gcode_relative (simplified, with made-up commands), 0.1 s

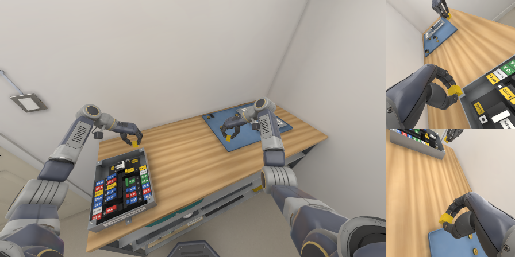R 601 -226 154, 0 0 -100, 35 94 0, 17, tips 17 30 124, 22 62 125, 6 63 125, -10 43 56, -22 42 51. L 581 285 153, 0 -1 -100, -33 94 -1, 18, tips 15 -30 125, 24 -63 125, 7 -62 125, -10 -43 56, -22 -41 51. Base. Head -3 43. Camera 117 -1 673, 73 -4 -68, -5 -100 0

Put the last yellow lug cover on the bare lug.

T1 G91 G1 X0.0 Y0.0 Z0.0 A0.0 B0.0 C0.0 S2.3
T2 G91 G1 X0.0 Y0.0 Z0.0 A0.0 B0.0 C0.0 S2.4
M100 (base) -6.4 14.4 0.3
